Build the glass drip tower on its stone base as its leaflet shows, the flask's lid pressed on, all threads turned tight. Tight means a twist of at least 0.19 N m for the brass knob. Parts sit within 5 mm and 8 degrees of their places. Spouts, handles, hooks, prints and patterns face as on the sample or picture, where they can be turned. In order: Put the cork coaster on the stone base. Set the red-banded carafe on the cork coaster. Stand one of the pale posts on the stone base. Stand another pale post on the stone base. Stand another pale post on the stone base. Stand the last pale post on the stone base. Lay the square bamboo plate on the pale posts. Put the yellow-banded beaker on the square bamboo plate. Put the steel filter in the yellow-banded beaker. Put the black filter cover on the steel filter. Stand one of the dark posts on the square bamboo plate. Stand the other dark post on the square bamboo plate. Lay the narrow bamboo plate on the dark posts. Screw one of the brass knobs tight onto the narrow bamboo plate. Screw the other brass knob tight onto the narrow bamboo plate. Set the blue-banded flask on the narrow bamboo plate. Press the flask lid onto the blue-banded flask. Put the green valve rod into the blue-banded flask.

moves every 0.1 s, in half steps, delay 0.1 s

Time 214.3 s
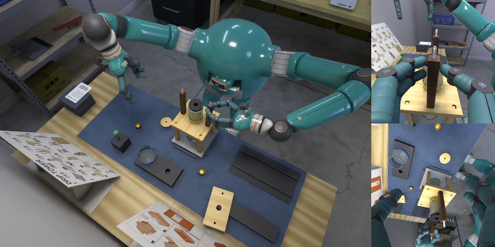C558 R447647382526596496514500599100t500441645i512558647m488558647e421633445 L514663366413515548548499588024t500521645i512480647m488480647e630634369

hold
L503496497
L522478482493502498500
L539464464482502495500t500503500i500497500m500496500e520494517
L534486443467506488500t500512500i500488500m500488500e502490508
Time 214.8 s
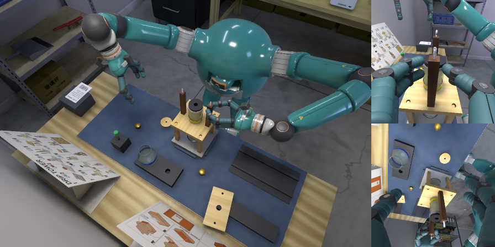C558 R447647382526596496514500599100t500441645i512558647m488558647e421633445 L517660363414518548549502587027t500523646i512478647m488479647e632633371

L521520428453510484500t500520500i500480500m500480500e473484494
L507540424448514483500t500525500i500475500m500475500
L501548426448516481500t500525499i500474499m500474499
L500552430450518481500
L500554430451522480500
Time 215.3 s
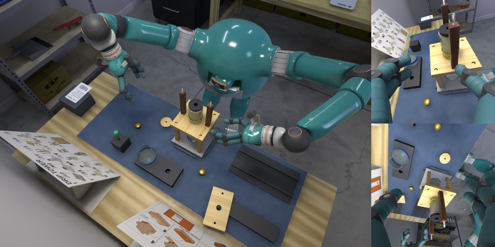C558 R447647382526597496514500599100t500441645i512558647m488558647e421633445 L521668344425551542561531573084t500551646i512450647m488450647e621629367

L498554431453524479500t500504500m500496500e439506476
L497554432453526478500e438510476
L497554432455528477500e430508479
L497554432458530476500
L497556432460532475500
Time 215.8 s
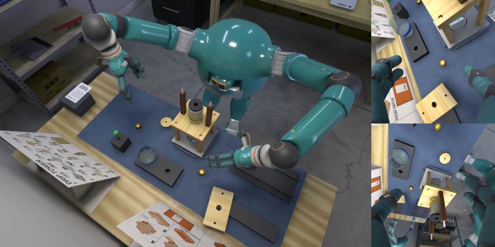C558 R447647382526597496514500599100t500441645i512558647m488558647e421632445 L522684324448580530583541538098t500558646i512443646m488443647e602632361

L497558432462534473500
L497556434463536472500
L495558434465536471500
L496562436469536470500
L495564441473538469500
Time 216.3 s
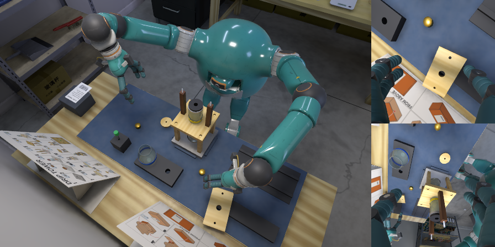C558 R447647382526597496514500599100t500441645i512558647m488558647e421632445 L522700305479597512597522494098t500558646i512443646m488444647e578642357

L495564453477536470500
L498560467481530473500
L499536484489516485500
L500512494
hold
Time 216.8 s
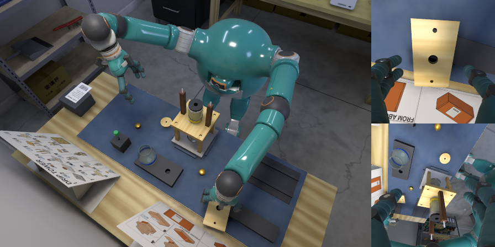C558 R447647382526597496514500599100t500441645i512558647m488558647e421632445 L522714296501600499595499468098t500558646i512443646m488444647e564654358

L500500500500500500500
hold
L498502501
L500516500
L499530498503500501500
L499530498
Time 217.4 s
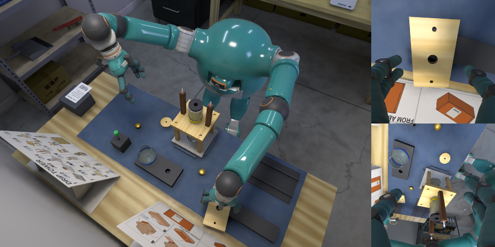C558 R447647382526596496514500599100t500441645i512558647m488558647e421632445 L522717296501600500595499468098t500558646i512443646m488444647e563656357

L498522501
L498512501
L500510500
L500510500
L500510500
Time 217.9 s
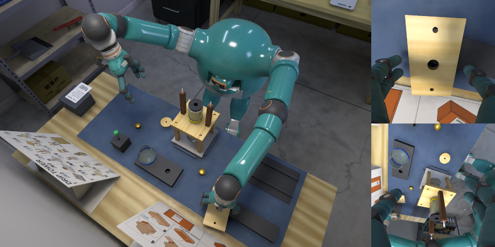C558 R447647382526596496514500599100t500441645i512558647m488558647e421633445 L522721296501600500595499468098t500558646i512443646m488444647e564657357

L500510500
L500510500
L500510500
L500508500t500494500i500505500m500504500
L500506500m500505500
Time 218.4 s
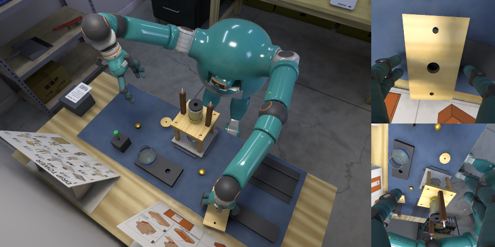C558 R447647382526596496514500599100t500441645i512558647m488558647e421633445 L522724296501600500595499468098t500558646i512443646m488444647e564658356

Li500506500m500505500
Li500506500m500505500
Li500506500m500505500
Lt500497500i500506500m500505500
Lt500496500i500506500m500505500
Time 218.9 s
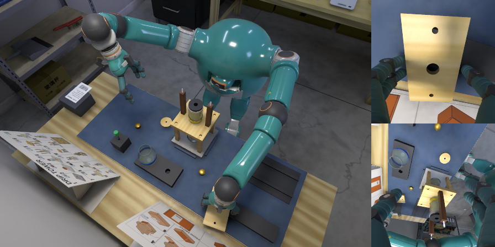C558 R447647382526596496514500599100t500441645i512558647m488558647e421633445 L522725296501600500595499468086t500554645i512452646m488451647e564658357

Lt500495500i500505500m500505500
Lt500495500i500501500m500505500
Lt500499500m500501500
Lt500491501i500506500m500505500
Lt500483500i500513500m500511500
L500498500t500476499i500518499m500517499
L497488503502502499500
L491472511500506500500t500476498i500518498m500517498
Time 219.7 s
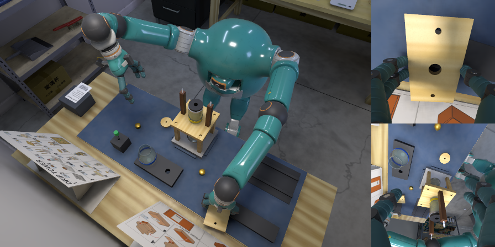C558 R447647382526596496514500599100t500441645i512558647m488558647e421633445 L522724296501600501595499468078t500551646i512456647m488456647e563659357

L485448524500518500500
L483430537500530500500
L479422547500540500500
L478418554500544500500
L477418558500544500500
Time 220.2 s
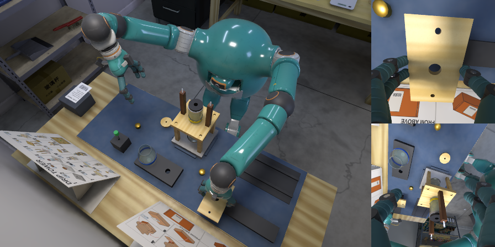C558 R447647382526596496514500599100t500441645i512558647m488558647e421632445 L517708305501600500583499444078t500550646i512456647m488456647e567642360

L478418560503544501500
L479420557502544499500
L479420559500544500500
L478420560500544500500
L479422559502544499500
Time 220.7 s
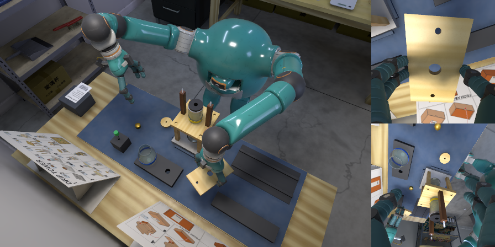C558 R447647382526596496514500599100t500441645i512558647m488558647e421633445 L511685321501600500553500415078t500550646i512456647m488456647e570628367

L478422560502544499500
L478422560500544500500
L478422562500544500500
L478422562500544500500
L481422563500544500500
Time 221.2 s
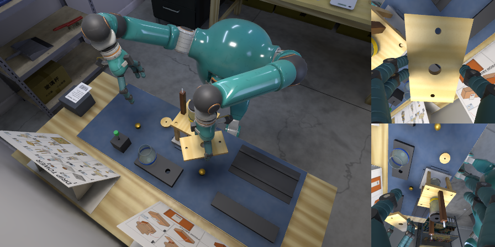C558 R447647382526596496514500599100t500441645i512558647m488558647e421633445 L504663338501600500512500401078t500550646i512456647m488456647e567620375

L481424565500544500500
L485430570500544500500
L489444577502544499500
L495472588502544499500
L497498594500542500500
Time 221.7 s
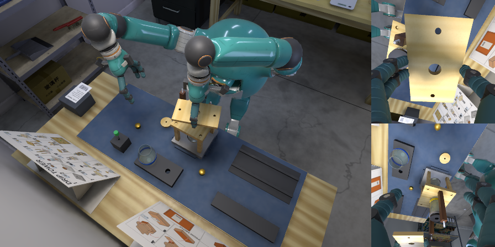C558 R447647382526596496514500599100t500441645i512558647m488558647e421632445 L500645357501600500470500405078t500550646i512456647m488456647e566613383

L498510585501534502500
L497514568503526501500
L498508539502514499500e507502496
hold
L500500500500500500500
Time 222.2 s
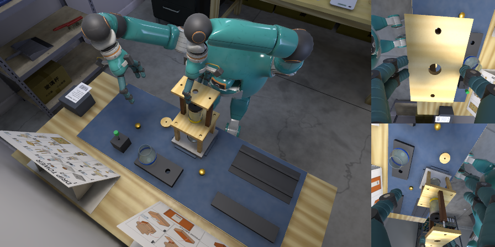C558 R447647382526596496514500599100t500441645i512558647m488558647e421633445 L500647375500600500448500415078t500550646i512456647m488456647e571610383

hold
L500500500
hold
L503502497500498500500
L507504496
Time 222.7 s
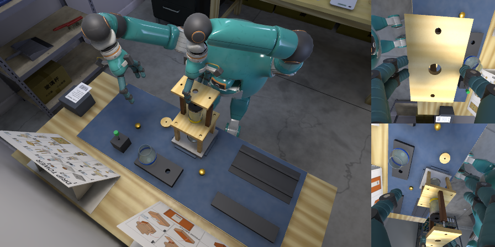C558 R447647382526596496514500599100t500441645i512558647m488558647e421633445 L500648375500600500448500415078t500550646i512456647m488456647e571610383

L506506498
L502506499
hold
hold
L500500500
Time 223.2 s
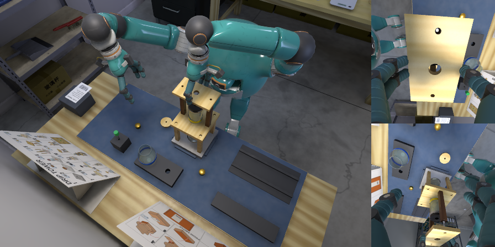C558 R447647382526596496514500599100t500441645i512558647m488558647e421633445 L501649374500600500448500414078t500550646i512456647m488456647e572611382

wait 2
L502500499501498504500
L504502499504498507500e517508482
L504504499504500507500
L502508499e506512485
L498506501e498510492
